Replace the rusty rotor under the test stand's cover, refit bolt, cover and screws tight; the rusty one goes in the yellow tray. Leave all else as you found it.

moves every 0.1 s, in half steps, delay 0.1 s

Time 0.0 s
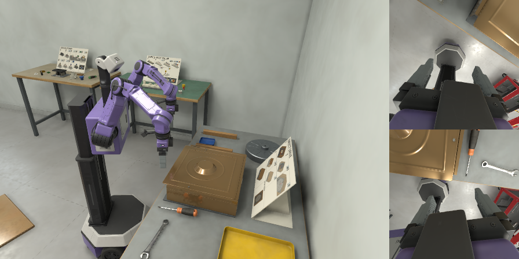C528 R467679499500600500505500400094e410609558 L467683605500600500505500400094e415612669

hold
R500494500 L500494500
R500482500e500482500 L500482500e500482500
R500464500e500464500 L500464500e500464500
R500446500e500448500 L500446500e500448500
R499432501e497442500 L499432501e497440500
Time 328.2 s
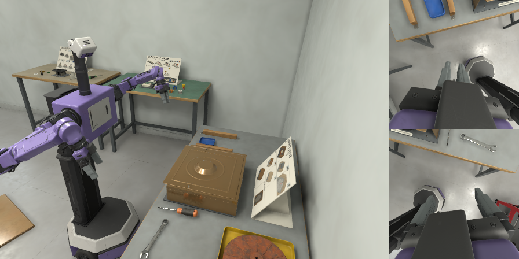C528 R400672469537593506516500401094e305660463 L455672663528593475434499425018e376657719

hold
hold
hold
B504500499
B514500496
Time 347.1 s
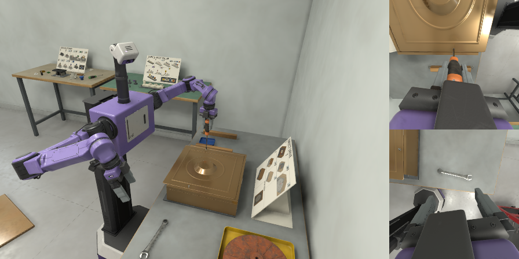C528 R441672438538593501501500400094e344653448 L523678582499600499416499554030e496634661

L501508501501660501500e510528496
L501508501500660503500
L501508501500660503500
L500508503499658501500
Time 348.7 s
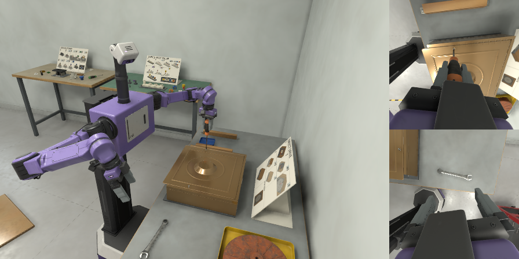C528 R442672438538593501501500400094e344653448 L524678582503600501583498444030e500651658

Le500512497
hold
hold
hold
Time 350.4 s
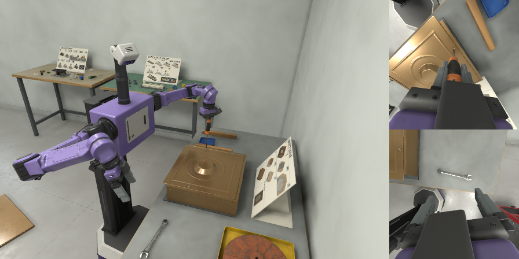C528 R442672438538593501501500400094e344654448 L524676582500600502584499554030e500644658

L499500501499348501500
L500500500500348500500e493476504
L500500500500348500500
L499498499500348500500
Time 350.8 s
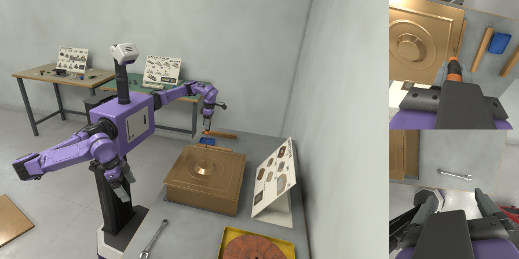C528 R442672438538593501501500400094e344654448 L524676582498600501507499600030e498639660

L499498499500348500500e493482504
L499498499500348500500
L500500500499348501500
L500498500499348501500
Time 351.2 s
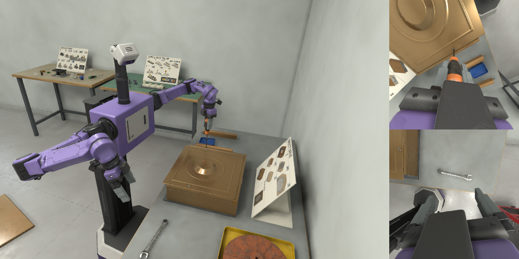C528 R442672438538593501501500400094e344654448 L523676582498600500439499579030e497637660

L500498500499348501500e490480507
L501498499499348501500
L501500499500348503500
L501500499500348503500e491478502
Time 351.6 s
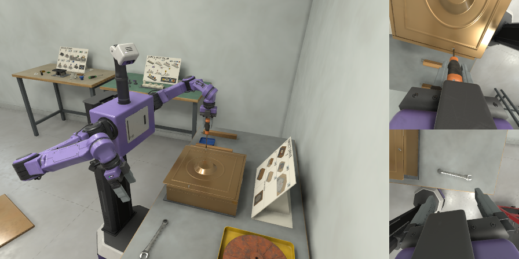C528 R442672438538593501501500400094e344654448 L523676582499600498400499509030e495633661

L500498500499348501500
L500498500500348500500
L501498501500348500500e492476497
L500498500500348500500
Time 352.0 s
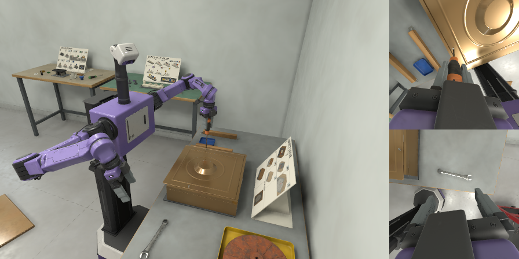C528 R442672438538593501501500400094e344654448 L524676582500600497426499432030e494629662

L500500500499348501500
L500500500499350501500e489470497
L500500503499348501500
L500498503500352500500e488468492
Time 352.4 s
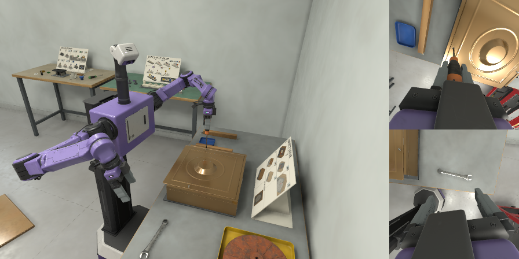C528 R442672438538593501501500400094e344654448 L524676582502600498500498400030e492625661

L499498501500366500500
L500498500500388500500
L500498500500426500500
hold
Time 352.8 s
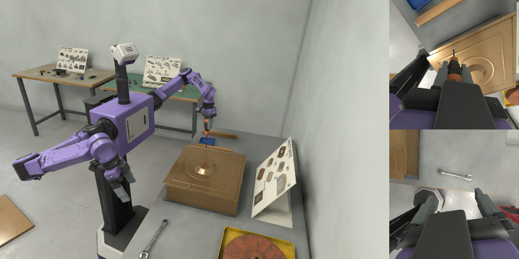C528 R442672438538593501501500400094e344654448 L524676582502600500568499426030e490620660

L500500500500484500500
hold
hold
L500498500
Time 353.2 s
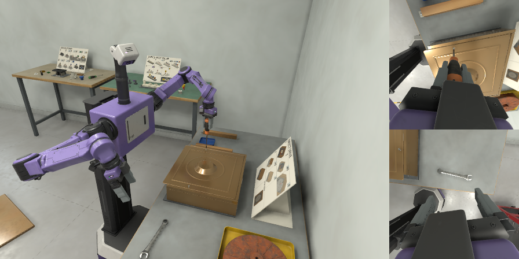C528 R442672438538593501501500400094e344654448 L524676582502600501579499439030e489618659

L500500500
L501504501
L501510501
L501514501
L500514500500504500500
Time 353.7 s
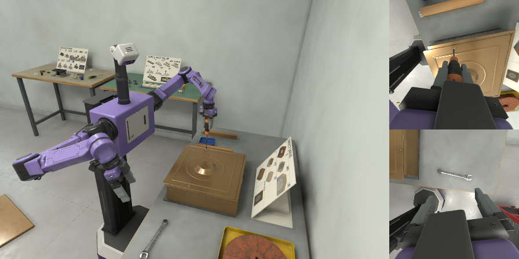C528 R442672438538593501501500400094e344654448 L524677582502600501579499439030e489618659

L500510500500526500500e508518506
L500506500500556500500e510524507
L500504500500592500500
L500504500500622500500
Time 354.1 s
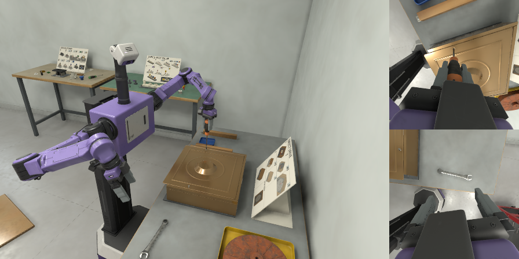C528 R442672438538593501501500400094e344654448 L524678582502600501568499427030e490620659

L500504500500640500500e512538510
L500504500500648500500
L500504500500650500500
L500504500500652500500e511536506
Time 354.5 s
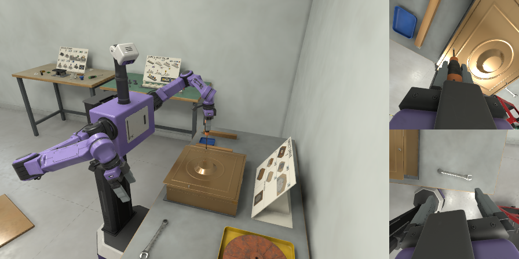C528 R442672438538593501501500400094e344654448 L524678582502600499501499400030e492625661

L500504500500652500500
L500504500500652500500
L500504500500652500500
L500504500500652500500e510528499
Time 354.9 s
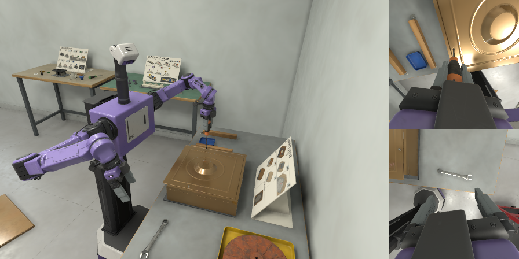C528 R442672438538593501501500400094e344654448 L524678582501600498428499431030e494630662

L500504500500652500500
L500504500500652500500
L499504501500652500500e510526496
L499504501500652500500
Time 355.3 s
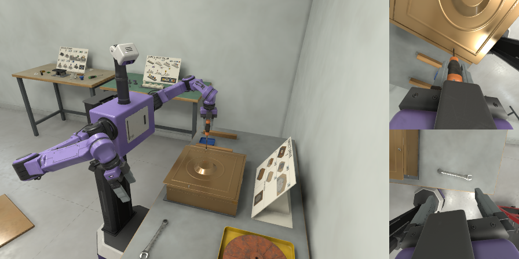C528 R442672438538593501501500400094e344654448 L524678582499600498400499505030e495633661

L500504503500652500500
L501504501500652500500
L501504501500652500500e510524493
L501504501500654500500
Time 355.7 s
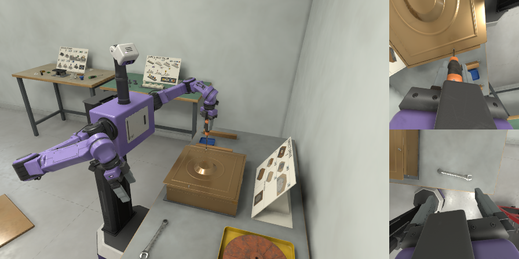C528 R442672438538593501501500400094e344654448 L524678582498600499436499577030e496636661

L500504500501654499500
L499504501501654499500e510528493
L500504503501652499500
L501504501500652500500
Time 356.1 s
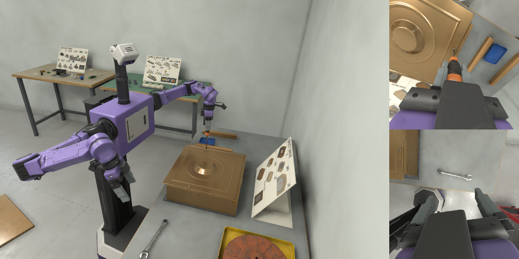C528 R442672438538593501501500400094e344654448 L524678582499600501513499599030e498640660

L503504503500652500500
L501504501500652500500
L501504501500652500500e506528495
L501504501500652500500
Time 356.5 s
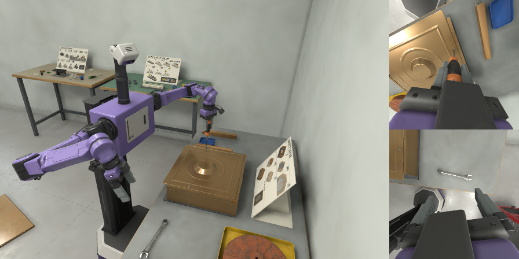C528 R442672438538593501501500400094e344654448 L524678583500600502587499549030e499644659

L503504500501652499500
L500504500500650500500e506534495
L500504500501634499500
L500504500500612500500
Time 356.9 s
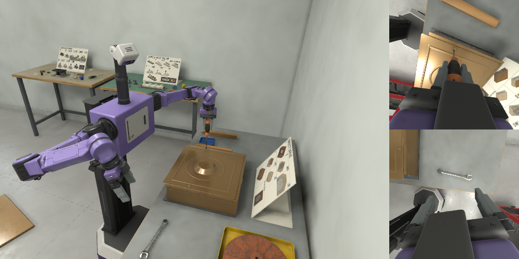C528 R442672438538593501501500400094e344654448 L524678582502600501596499472030e500649658

L500496500500576500500
L500490500500538500500
L500486500500492500500
L500488500500450500500e502486496
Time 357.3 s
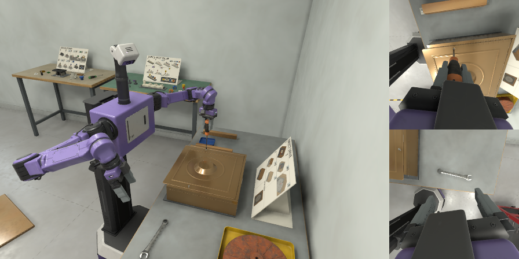C528 R442672438538593501501500400094e344654448 L524678582502600500583499445030e500651658

L500492500500408500500e499480501
L500496500500378500500e497474503
L500498500500360500500
L499498501499352501500
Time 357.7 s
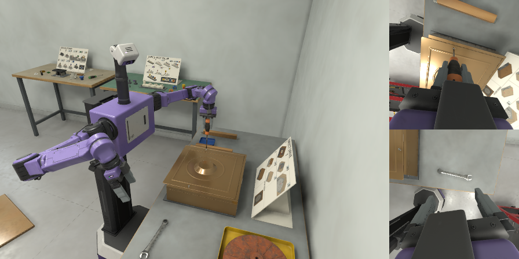C528 R442672438538593501501500400094e344654448 L524677582501600502600499500030e500646658

L499498501499350501500e494474505
L499498501500348500500
L500500500500348500500
L500500500500348500500
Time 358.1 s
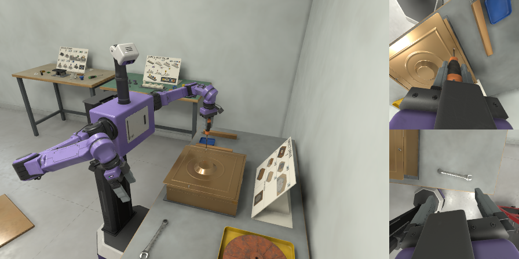C528 R442672438538593501501500400094e344654448 L524677583499600502575499566030e499643659

L500498500500348500500e493476504
L500498500500348500500
L500498500499348501500
L499498499499348501500
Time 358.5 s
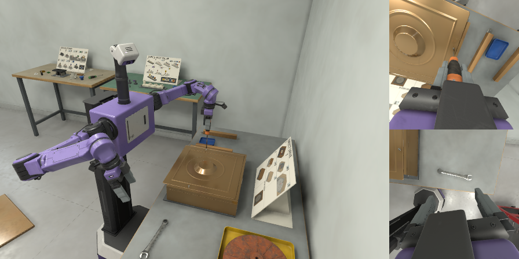C528 R442672438538593501501500400094e344654448 L524677582498600501503499600030e498639659

L499498499499348501500e491480505
L499498499500348500500
L500500500500348500500
L500500500501350501500e491482505
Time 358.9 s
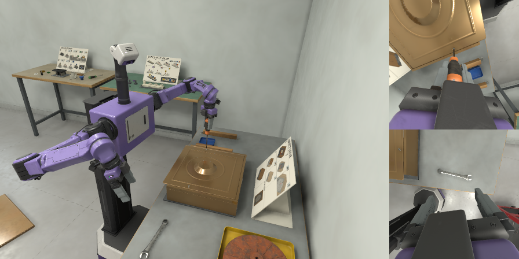C528 R442672438538593501501500400094e344654448 L524676582498600499428499570030e496635660

L500500500499348501500
L500498500499348501500
L500498500499348501500
L500498500499348501500e490478501
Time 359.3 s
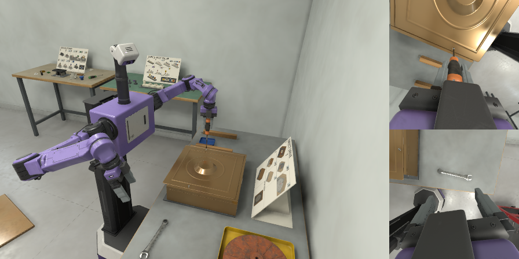C528 R442672438538593501501500400094e344654448 L524676582499600498400499495030e495632661

L500498500500348500500
L500500500501348501500
L500498500500348500500e492474497
L500498500499348501500
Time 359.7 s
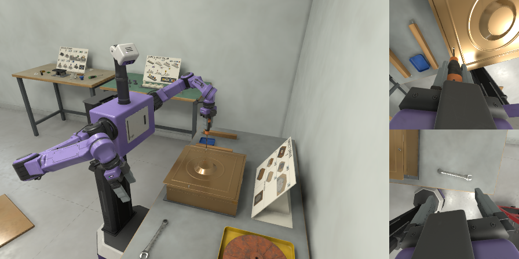C528 R442672438538593501501500400094e344654448 L524676582501600498436499423030e493628661

L501498501499348501500
L501500501499348501500e489468494
L501498501500348500500
L500498500500352500500e488464490
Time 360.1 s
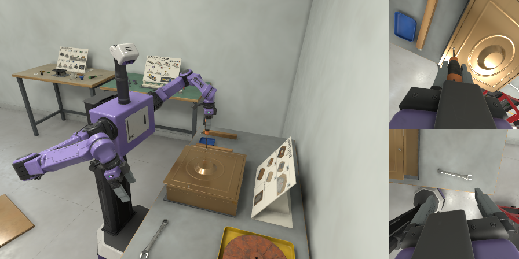C528 R442672438538593501501500400094e344654448 L524676582502600499524499403030e491622660

L500498500500366500500
L500498500500390500500
L500498500500426500500
hold
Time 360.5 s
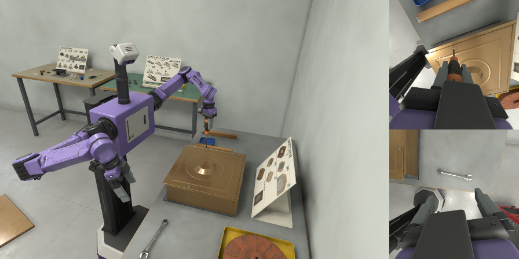C528 R442672438538593501501500400094e344654448 L524676582502600501577499437030e489617659

hold
hold
hold
hold
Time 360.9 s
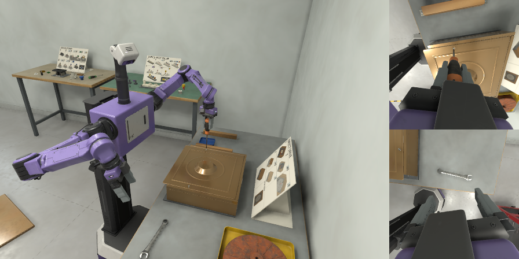C528 R442672438538593501501500400094e344654448 L524676582502600501582499442030e489616658

L499506501
L499512501
L499516501
L500516500500504500500
L500512500500526500500e507520507
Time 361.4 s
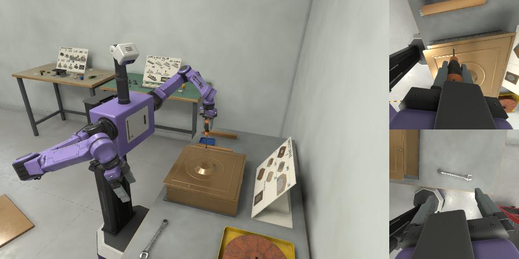C528 R442672438538593501501500400094e344654448 L524678582502600501582499442030e489616658

L500508500500556500500e509526510
L500506500500592500500e512536513
L501506501500622500500
L501506501500640500500
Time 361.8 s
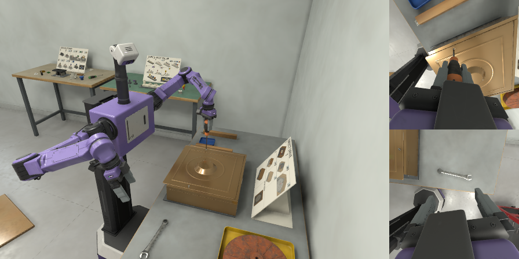C528 R441672438538593501501500400094e344654448 L524678582503600501559499420030e490619659

L500506500500648500500e511538512
L500506500500650500500
L500506500500652500500e512540508
L500506500501652501500
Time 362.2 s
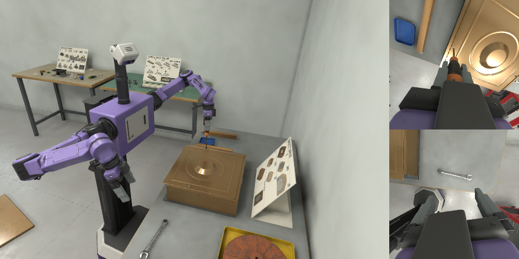C528 R441672438538593501501500400094e344654448 L524678582502600499485499401030e492624661

L500506500501652501500
L500506500500652500500e511532503
L499506501500652500500
L499506501500652500500
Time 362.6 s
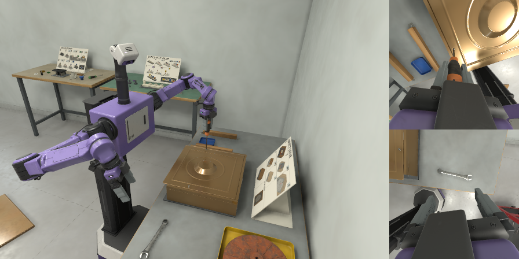C528 R442672438538593501501500400094e344654448 L524678582501600498417500444030e493629662

L501506501501652501500
L501506501501654501500e512526495
L501506501501654501500
L499506501500654500500
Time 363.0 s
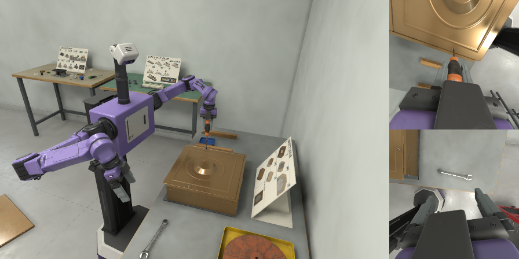C528 R442672438538593501501500400094e344654448 L524679582499600498403499522030e495632661

L500506503500652500500
L500506503500652500500e510526496
L500506503500652500500
L501506501501652499500
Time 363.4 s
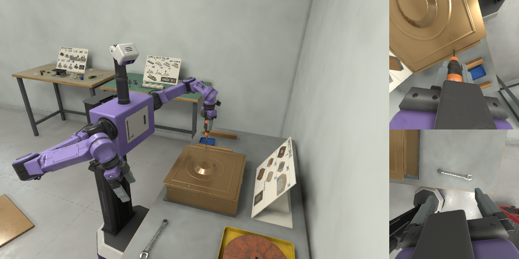C528 R441672438538593501501500400094e344654448 L524679582498600500450499587030e496636661

L500506503501652499500
L501506501501652499500e509526495
L501506501500654500500
L501506501501654501500
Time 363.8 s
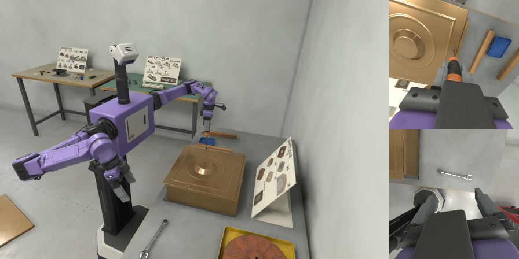C528 R441672438538593501501500400094e344654448 L524679582499600501539499592030e498640660

L501506501500652500500
L501506501500652500500e506530497
L501506501501652499500
L501506501501652499500
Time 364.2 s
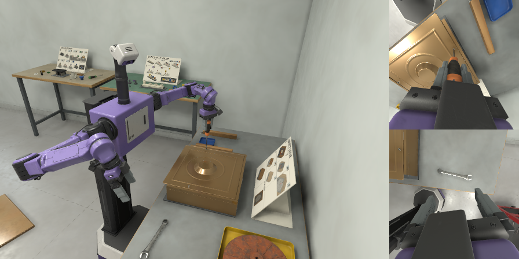C528 R441672438538593501501500400094e344654448 L524679583501600502590499544030e499643659

L501506501501650499500e506534495
L501506501500634500500
L501504501500612500500
L501498501501576501500e504522496
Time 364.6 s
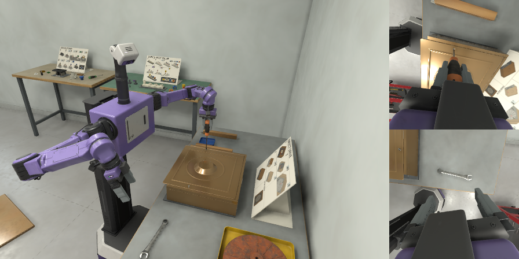C528 R442672438538593501501500400094e344654448 L524679583502600501595498468030e499648659

L501490501501538501500
L500488500501492501500
L500488500500450500500
L497492500500408500500
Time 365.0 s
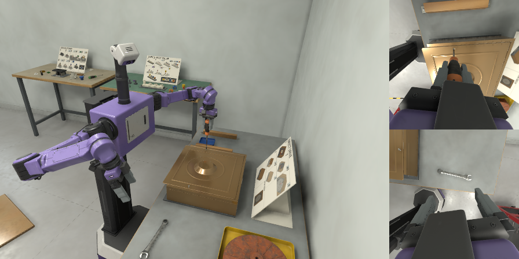C528 R442672438538593501501500400094e344654448 L524678583502600501588499452030e500650658

L500496500500378500500
L500498500500360500500e496474504
L500498500500354500500
L499498501499350499500
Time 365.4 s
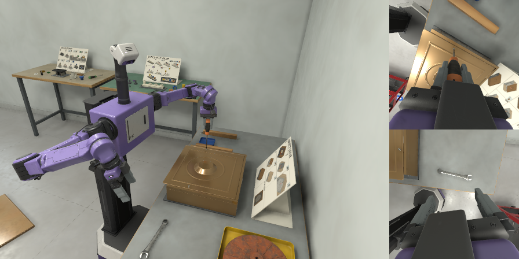C528 R442672438538593501501500400094e344654448 L524677583501600502599499514030e499645659

L499498501500348500500
L499500501500348500500e493476507
L500500500499348501500
L500500500499348501500
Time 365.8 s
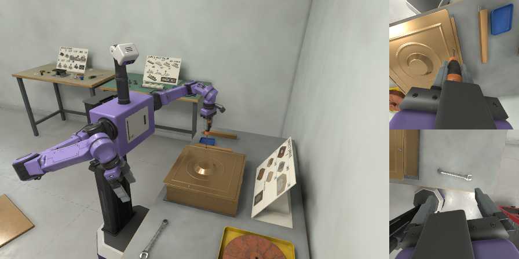C528 R442672438538593501501500400094e344654448 L524677583499600502558499582030e498641659

L500498500500348500500
L500498500500348500500e491478505
L499498499500348500500
L499500499500348500500
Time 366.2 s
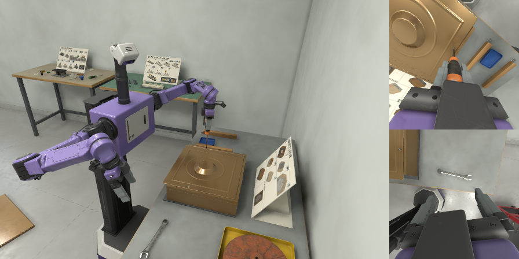C528 R442672438538593501501500400094e344654448 L524677583498600501479499598030e497637660

L500500500500348500500e491482505
L500498500500348500500
L500498500499348501500
L500498500499348501500e491482502
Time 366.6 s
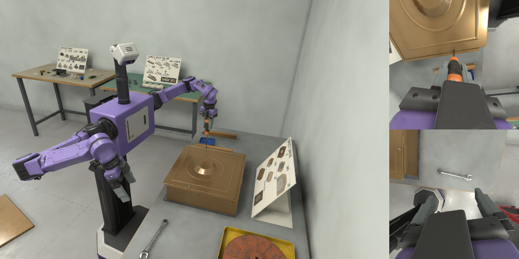C528 R442672438538593501501500400094e344654448 L524677582498600499414499550030e496634661

L500498500499350501500
L501498499499350501500
L501500499499348501500
L500500500500348500500e490476501
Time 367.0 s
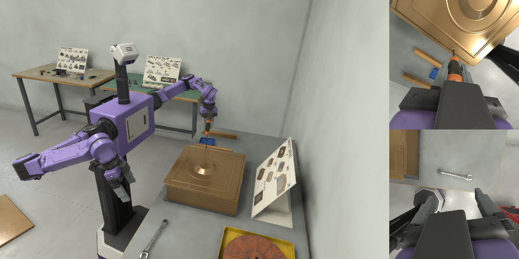C528 R442672438538593501501500400094e344654448 L524677582500600498404499471030e494631662

L500500500500348500500
L500498500500348500500
L500498500499348501500e489470497
L500498500499348501500
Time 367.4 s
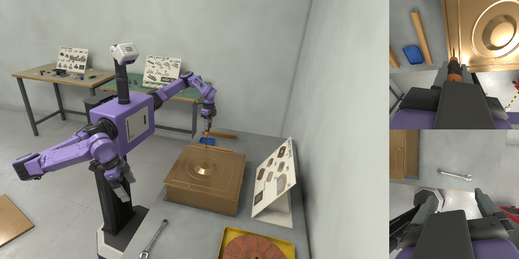C528 R442672438538593501501500400094e344654448 L524677582502600498457499410030e492626661

L500498500499348501500e489468494
L501498501500348500500
L500498503500352500500e485462489
L500498503500366500500
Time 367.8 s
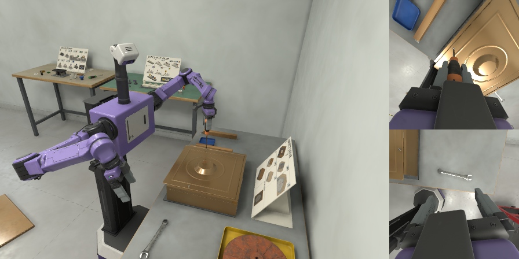C528 R442672438538593501501500400094e344654448 L524677582502600500546499411030e490619660

L499498501500388500500
L500498500500426500500e492480494
L500500500500460500500
hold
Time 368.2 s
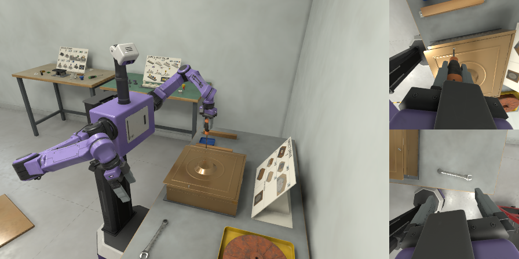C528 R442672438538593501501500400094e344654448 L524677582502600501582499443030e488615658

hold
hold
hold
L500504500
L500508500
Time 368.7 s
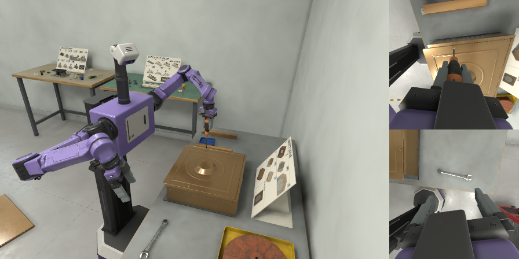C528 R442672438538593501501500400094e344654448 L524677583502600501584499445030e488615658

L500512500
L500514500499504499500
L500512500499526499500
L500506500500556500500
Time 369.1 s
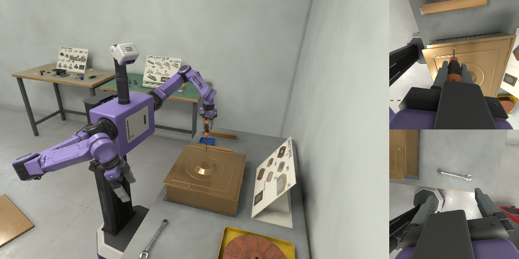C528 R442672438538593501501500400094e344654448 L524679582502600501583499444030e489616658

L500504500500594500500e511532512
L501504499500622500500
L501504499500640500500
L500504500500648500500e514542512
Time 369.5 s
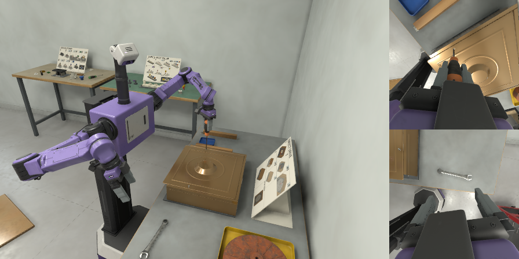C528 R442672438538593501501500400094e344654448 L524679582503600500547499412030e490619660

L500504500500650500500
L500504500500652500500
L500504500500652500500e512538508
L500504500500652500500
